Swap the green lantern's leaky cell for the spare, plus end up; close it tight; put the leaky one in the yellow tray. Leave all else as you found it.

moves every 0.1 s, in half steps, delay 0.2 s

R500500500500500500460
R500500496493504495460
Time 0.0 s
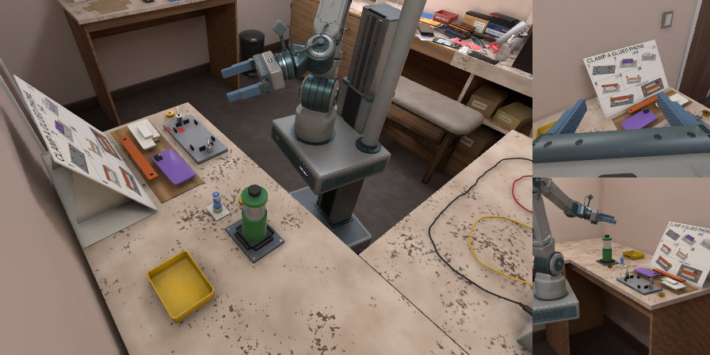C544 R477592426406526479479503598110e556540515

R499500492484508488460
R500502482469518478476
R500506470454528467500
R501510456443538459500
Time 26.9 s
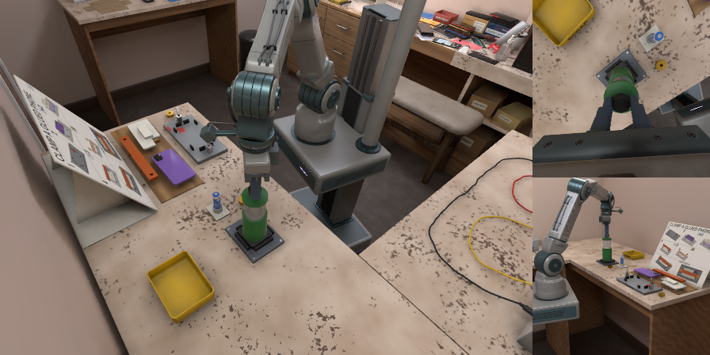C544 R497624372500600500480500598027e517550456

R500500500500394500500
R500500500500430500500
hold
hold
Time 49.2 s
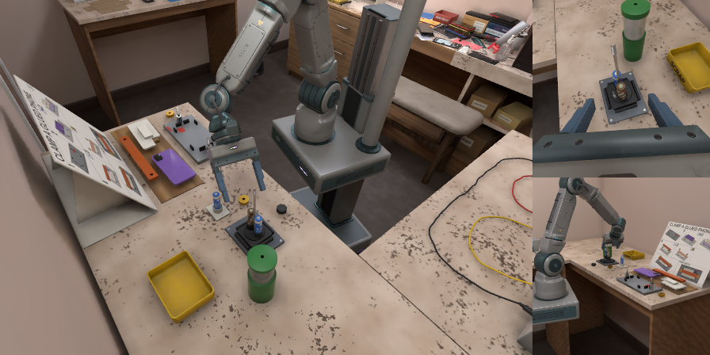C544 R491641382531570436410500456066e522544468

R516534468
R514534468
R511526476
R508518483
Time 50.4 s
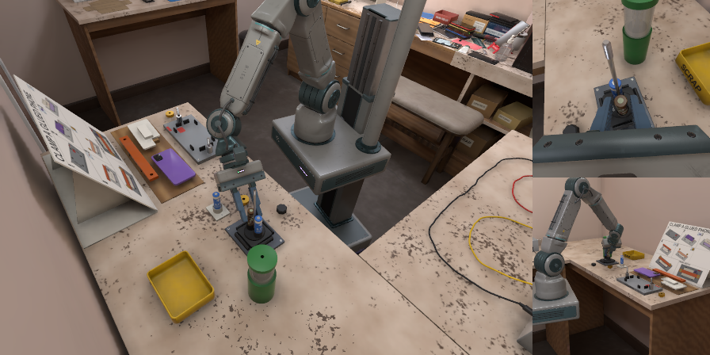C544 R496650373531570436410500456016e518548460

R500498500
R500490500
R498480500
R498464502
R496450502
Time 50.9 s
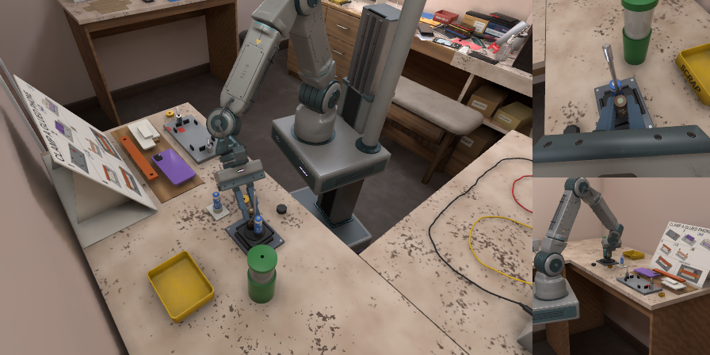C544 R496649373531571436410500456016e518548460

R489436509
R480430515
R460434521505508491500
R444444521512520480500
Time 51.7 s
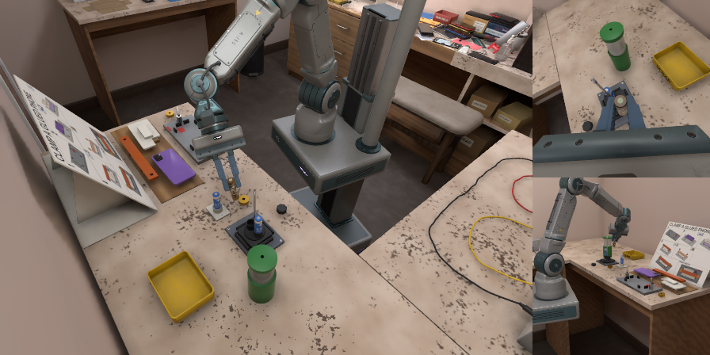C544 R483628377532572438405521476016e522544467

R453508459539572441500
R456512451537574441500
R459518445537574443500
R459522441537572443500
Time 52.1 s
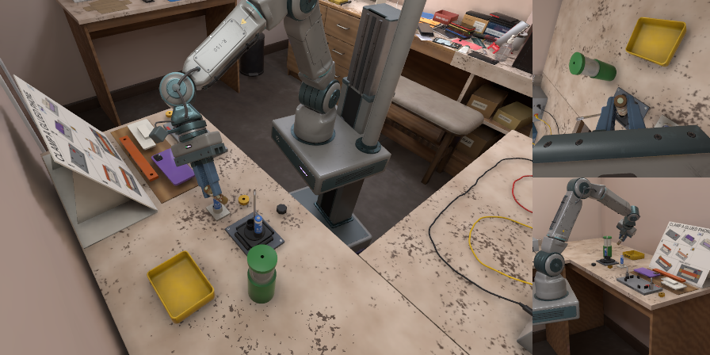C544 R473629370533575442423557530016e516550459

R462526438538572445500
R464528436538574447500
R468532435538576447500
R468536435538576449500
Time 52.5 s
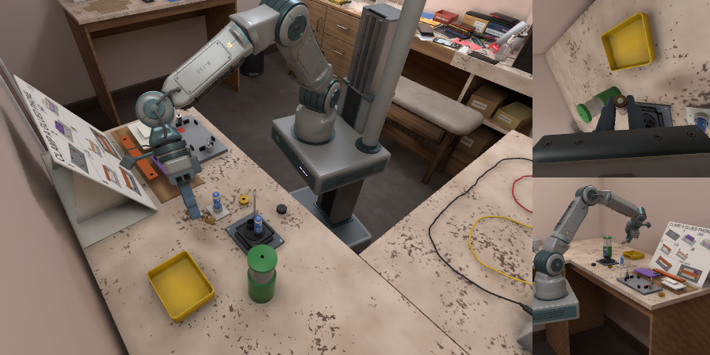C544 R465634358534577446475563573016e510559445

R470538439538576449500
R473538443538576451500
R478538448536576451500
R481536456535572455500
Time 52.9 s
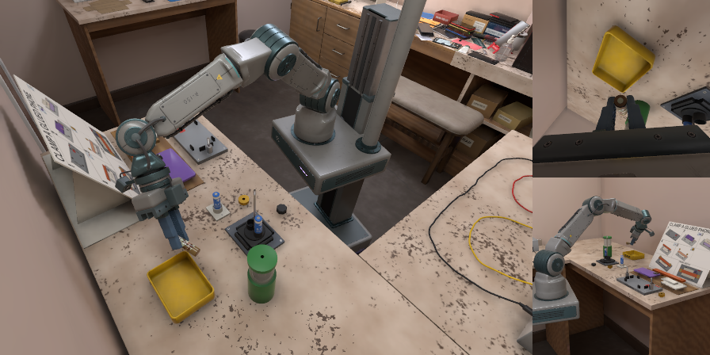C544 R459641345534579450538538585016e505573432

R486528469528558466500
R492518481517540478500
R497508490509520489500
hold
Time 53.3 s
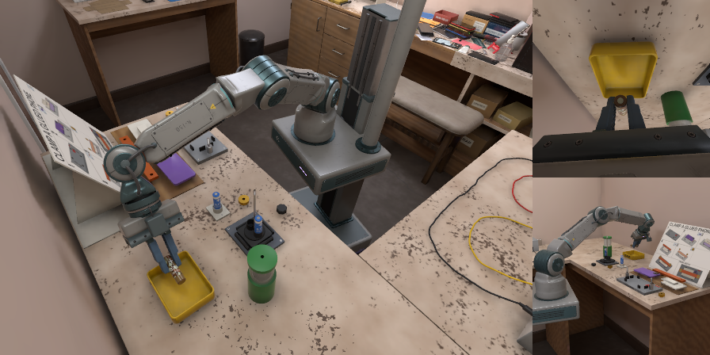C544 R455648337534581453578504563016e500588424

hold
R500498502
R500500502
R502514504
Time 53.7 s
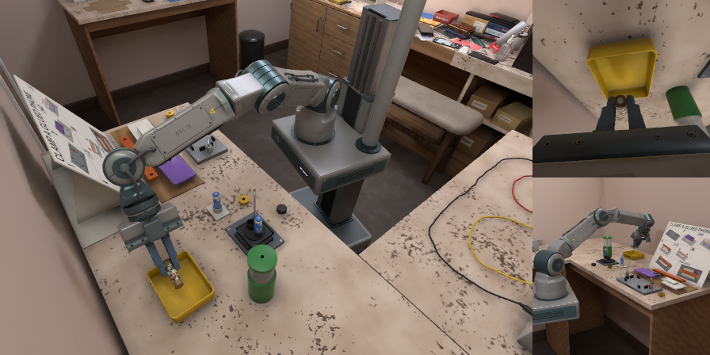C544 R455649336534581453581500559016e500590423

R507530505
R507548507
R507556505
R502554504
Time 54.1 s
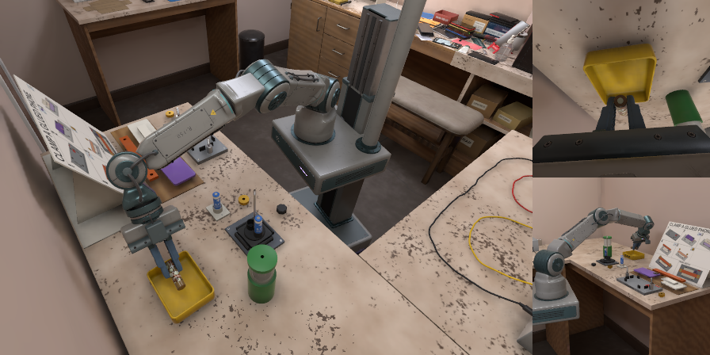C544 R456653337534581453581500559016e500589423

R502544500
R500528500
R500514500
R500504502
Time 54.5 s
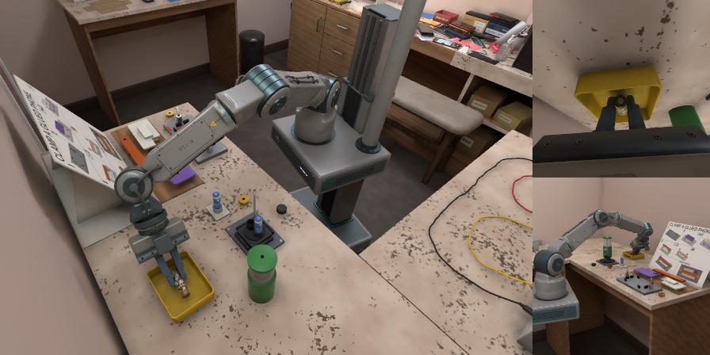C544 R456663337534581453581500559016e500592421

hold
hold
hold
R500502500500500500516
hold
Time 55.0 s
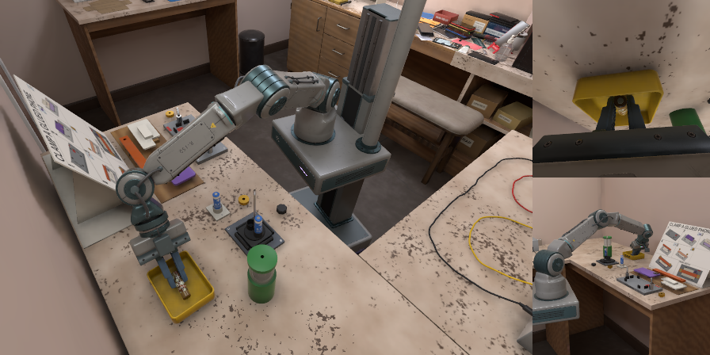C544 R456664337534581452581500559016e500592421

hold
hold
hold
hold
R500488500
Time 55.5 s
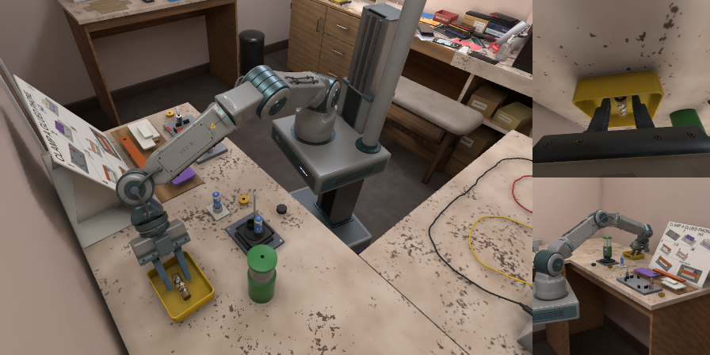C544 R456664337534581452581500559032e500592421

R500474502
R500452502498498502500
R500438504497492506500
R501438510486478518500
R502446520476464531500
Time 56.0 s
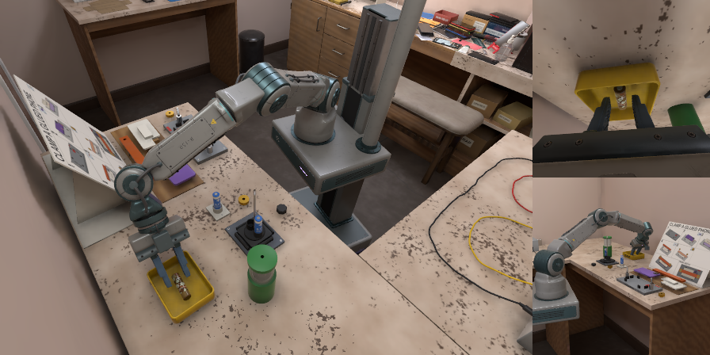C544 R456659337534581452581501559032e501590422

R507456539467450546500
R511464555465442557500
R515472573465438563500
R518476582470440564500
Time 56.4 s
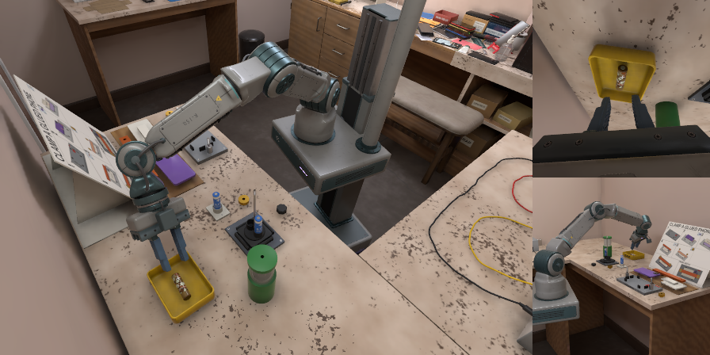C544 R457648341529580447563526574032e505578427

R521480592474442566500
R524482596478444565500
R524488600480444567500
R526490600484446568500
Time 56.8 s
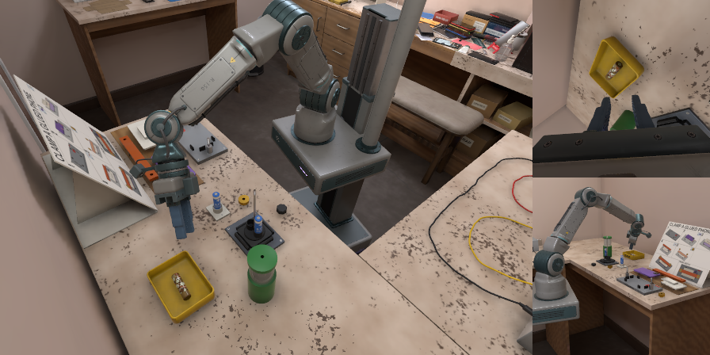C544 R461643357518577439510561579032e513560442

R528494599488446570500
R526496598491446572500
R523500592495446575500
R524504584499446577500
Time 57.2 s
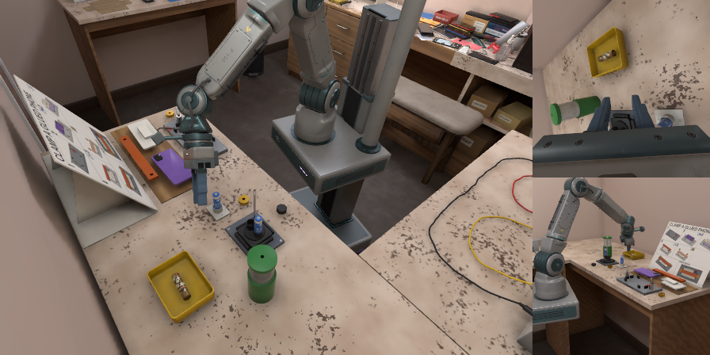C544 R466641378505574433452560564032e520547461

R525510570503450574500
R521518556504456566500
R516520536504468548500
R512520519504480530500
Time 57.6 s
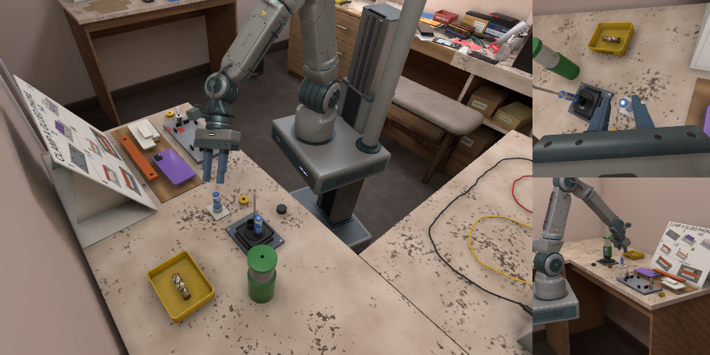C544 R471641395491572431410524536032e529541475

R507512507
hold
R500500500
hold
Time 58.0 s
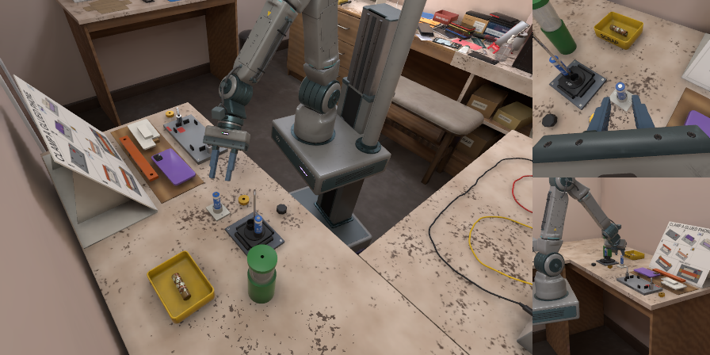C544 R473645400485570431402500522032e531540478

R500502498500500500510
R499506494
R496514486
R495524476
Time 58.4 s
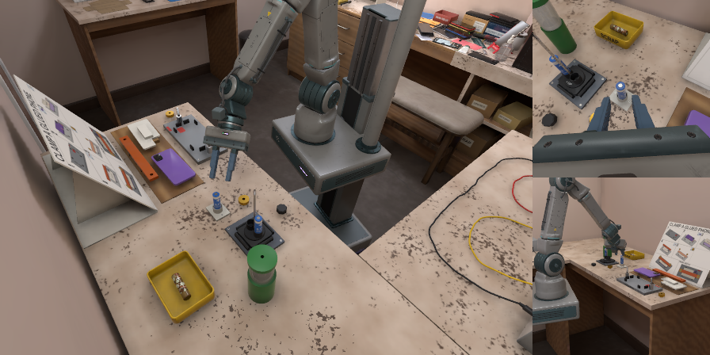C544 R473645400485570431402500522040e531540478

R494530468
R494534465
R492534465
R493526473
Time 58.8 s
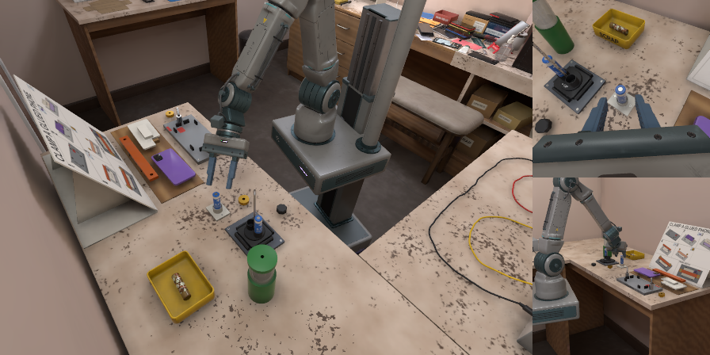C544 R473649396485570431402500522042e527542473

R496518480
R499508490
hold
hold
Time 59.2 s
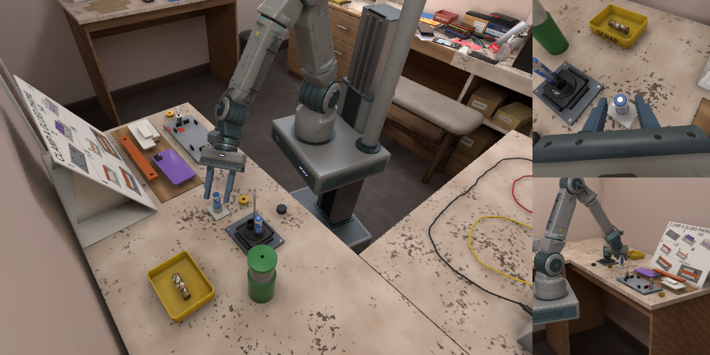C544 R471655390485570431402500522042e522545466

hold
R500500500500500500460
R500500500500498500460
R500500500500498500479
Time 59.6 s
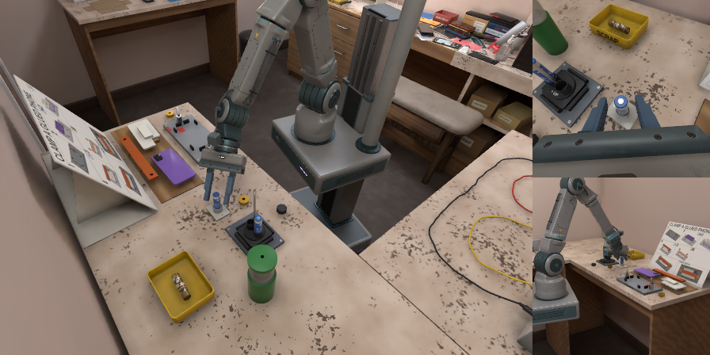C544 R471655389485570431402500522037e522545466

R500500500500500500500
R500498500
R500492500
R498482500
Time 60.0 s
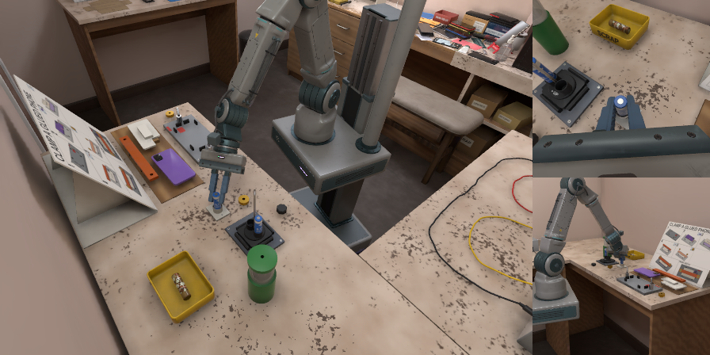C544 R471655389485570431402500521016e522545466

R498466502
R500454500
R506442497500498500500
R511438491500492500500
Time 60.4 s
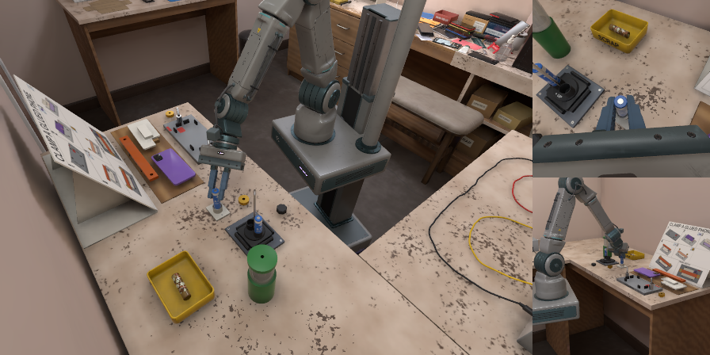C544 R471651389485570431402500521016e523544468

R528440481502474500500
R547450470502454500500
R566462460502436500500
R575476457500426500500
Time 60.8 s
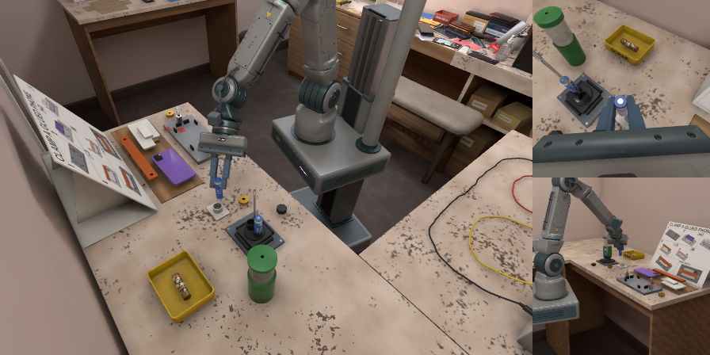C544 R475639387493571430400500509016e529541474

R573496455500434500500
R563514458498450498500
R547532468498470498500
R526540479
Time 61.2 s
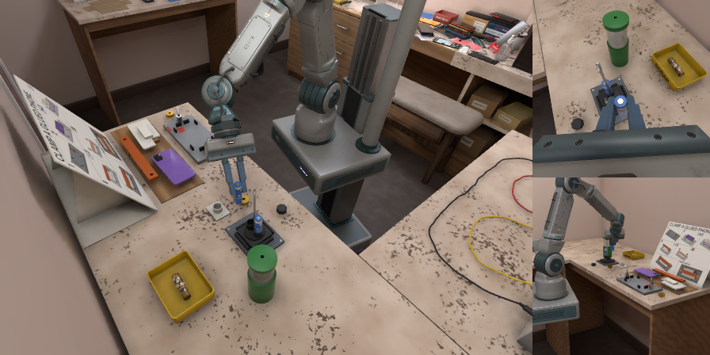C544 R489635378525571434407500465016e526543470

R511536489
R505526493
hold
R500504500
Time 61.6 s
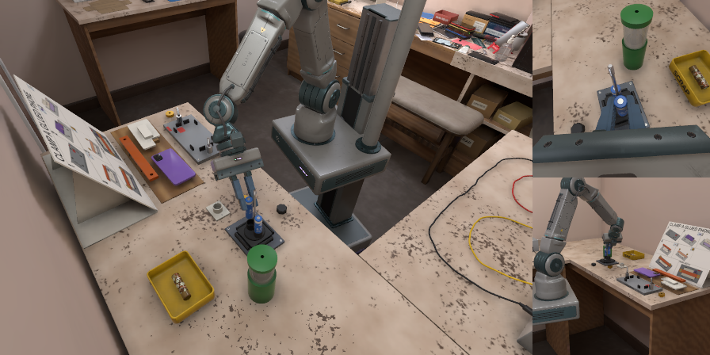C544 R494642374531570436410500456016e522546463

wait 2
R500502500
R504504498
R505506495
R505508495
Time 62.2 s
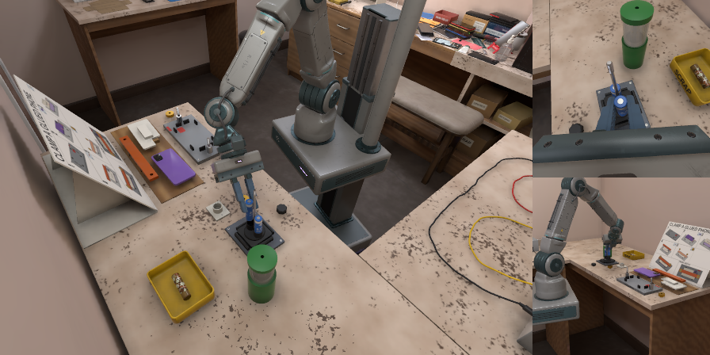C544 R495643374531571436410500456016e521546463

R503510496
R502510498
R500510498
R500512500
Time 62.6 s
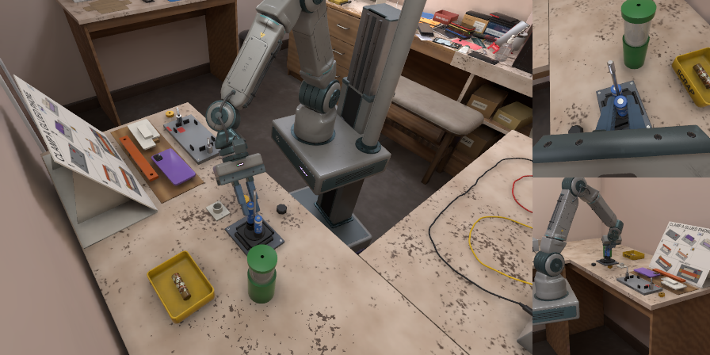C544 R496645373531570436410500457016e521547462

R500512500
R500512500
R500510500
R500510502
